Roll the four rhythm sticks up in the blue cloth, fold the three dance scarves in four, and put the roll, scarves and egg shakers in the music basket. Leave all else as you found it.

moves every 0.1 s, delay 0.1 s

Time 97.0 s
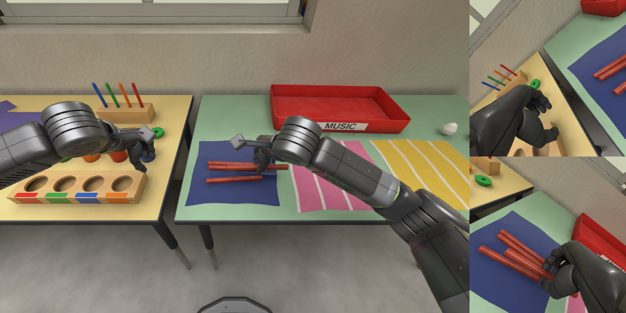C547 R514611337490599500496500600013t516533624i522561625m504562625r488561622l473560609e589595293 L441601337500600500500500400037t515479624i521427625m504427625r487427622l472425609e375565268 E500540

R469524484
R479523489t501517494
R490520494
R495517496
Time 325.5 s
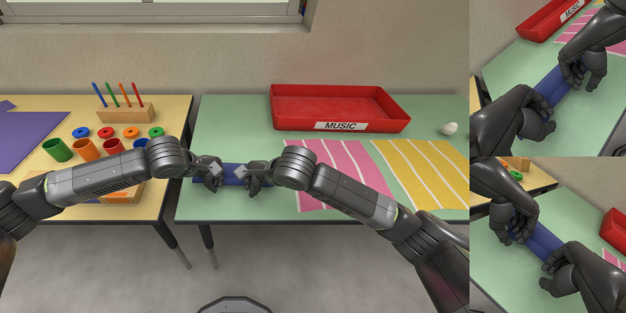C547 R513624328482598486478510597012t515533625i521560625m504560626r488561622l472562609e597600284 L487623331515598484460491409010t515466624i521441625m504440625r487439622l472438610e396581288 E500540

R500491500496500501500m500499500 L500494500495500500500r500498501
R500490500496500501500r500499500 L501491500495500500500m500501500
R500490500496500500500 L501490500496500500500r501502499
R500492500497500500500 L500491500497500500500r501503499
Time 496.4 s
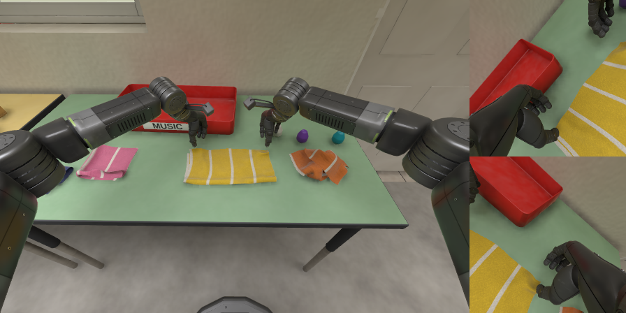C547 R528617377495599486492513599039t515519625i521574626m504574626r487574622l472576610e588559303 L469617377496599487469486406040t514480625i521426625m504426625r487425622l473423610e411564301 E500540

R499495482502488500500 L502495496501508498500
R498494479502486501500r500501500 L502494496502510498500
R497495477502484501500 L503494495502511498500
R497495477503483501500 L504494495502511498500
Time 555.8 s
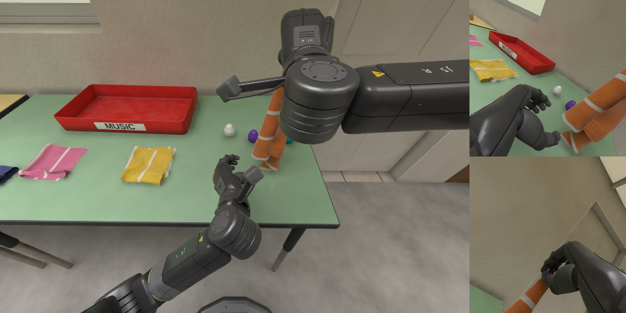C547 R528538352518556581500418557000t515545621i521554624m504555624r488552622l472554609e598530294 L509604335551546573581503441051t515486624i521420626m504420625r487420621l472418609e446631260 E500540

L518505497498483498500e534488516
L517504504499484499500e530484519
L515504510499485500500e526483520
L512504514500488500500e522484518
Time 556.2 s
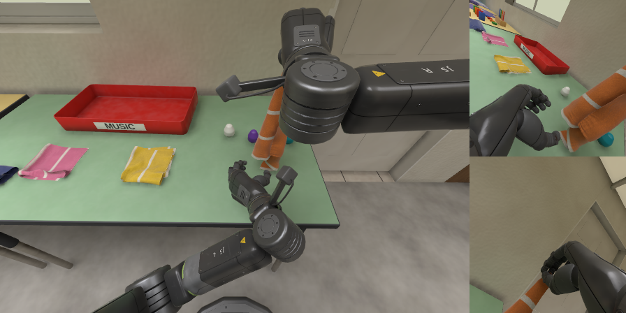C547 R528538352518556581500418557000t515545621i521554624m504555624r488552622l472554609e598530294 L515606334534546582592500462051t515486624i521420626m504420625r487420621l472418609e460627266 E500540

L509503513500491500500e516487514
L505502508
hold
hold
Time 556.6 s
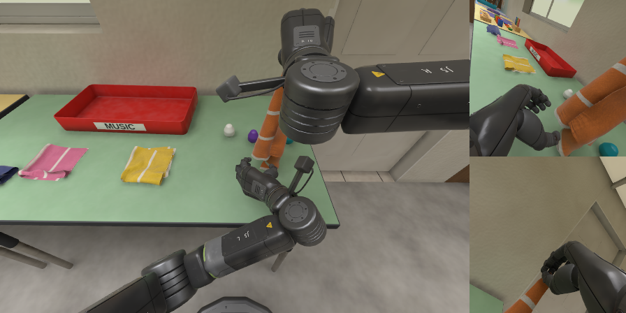C547 R528538352518556581500418557000t515545621i521554624m504555624r488552622l472554609e598530294 L519607339522546586597500475051t515486624i521420626m504420625r487420621l472418609e467622271 E500540

L499500499500500500500
hold
L500501502
L501501507e499495507
L501501513e497491514
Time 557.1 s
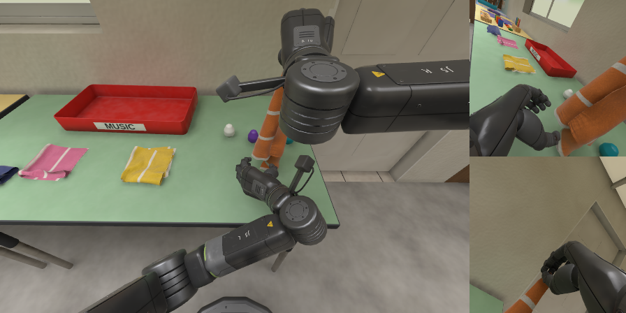C547 R528538352518556581500418557000t515545621i521554624m504555624r488552622l472554609e598530294 L519607340522547586597500475051t515486624i521420626m504420625r487420621l472418609e467622271 E500540

L501502518e496488519
L501502518e496488518
L501501514e497489514
L499500508t500499500i500501500l501501500e496492510
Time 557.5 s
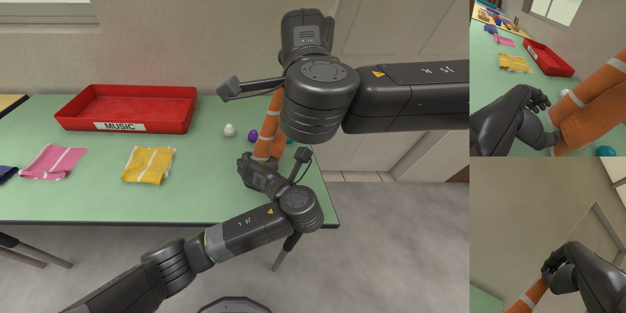C547 R528538352518556581500418557000t515545621i521554624m504555624r488552622l472554609e598530294 L520608346522547586597501475051t515486624i521420626m504420625r487420621l472418609e466617278 E500540

L496500503e494495508
L492500501t501497500i500502500m500501500r500502500l500502500e491497507
L489500499t501492499i500504499m500502499r500506500l500506500e487498507
L487500499t500498500i500501500m500501500r500504500l500503500e486498507
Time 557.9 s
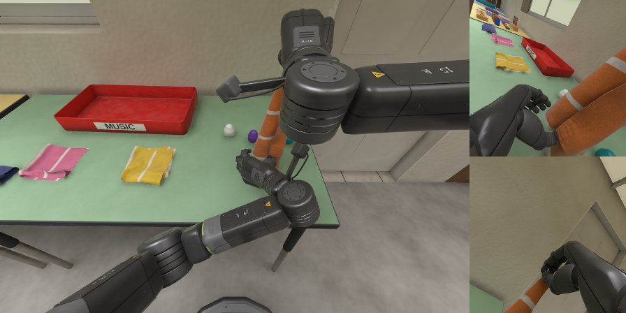C547 R528538352518556581500418557000t515545621i521554624m504555624r488552622l472554609e598530294 L519608348522547586597500475049t515485624i521421626m504420625r487420621l473419609e464615281 E500540

L489500499t500494500i500503500m500502500r500506500l500505500e487497507
L492500499t500503500i500499500r500498500l500498500e491497505
Lm500501500
Lt500504500i500499500
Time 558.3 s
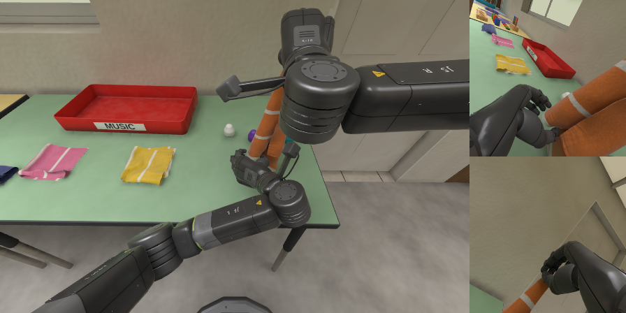C547 R528538352518556581500418557000t515545621i521554624m504555624r488552622l472554609e598530294 L514607348522546586597500475042t515480624i521424625m504423625r487426622l472424610e458614284 E500540

hold
hold
hold
hold
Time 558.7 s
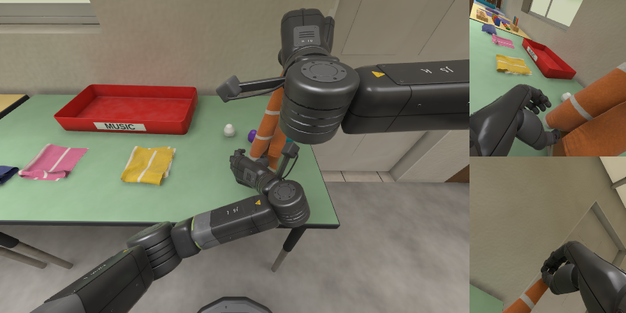C547 R528538352518556581500418557000t515545621i521554624m504555624r488552622l472554609e598530294 L514607348522547586597500475046t515484624i521423625m504423625r487422622l472421610e458614284 E500540

L498501500
hold
hold
hold
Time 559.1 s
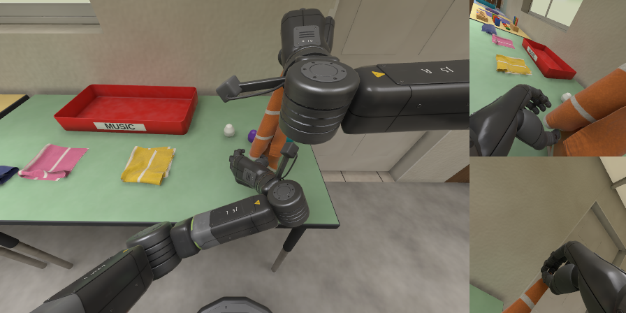C547 R528538352518556581500418557000t515545621i521554624m504555624r488552622l472554609e598530294 L514608348522547586597500475046t515484624i521423625m504423625r487422622l472421610e458614284 E500540

hold
hold
hold
hold
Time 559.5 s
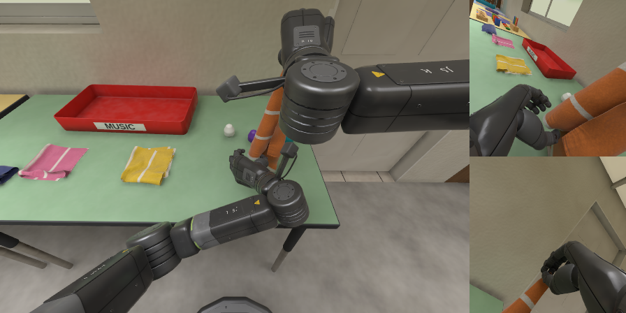C547 R528538352518556581500418557000t515545621i521554624m504555624r488552622l472554609e598530294 L514608348522547586597500475046t515484624i521423625m504423625r487422622l472421610e458614284 E500540

hold
hold
hold
hold
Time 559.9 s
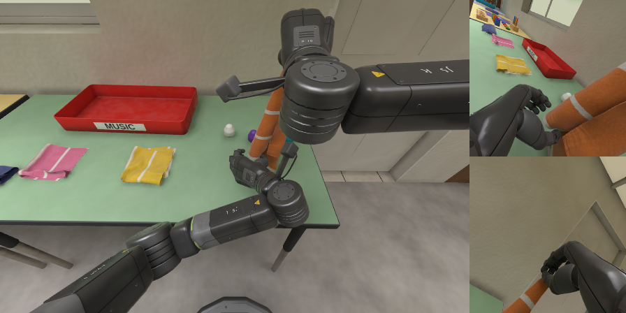C547 R528538352518556581500418557000t515545621i521554624m504555624r488552622l472554609e598530294 L514608348522547586597500475046t515484624i521423625m504423625r487422622l472421610e458614284 E500540

hold
hold
hold
hold
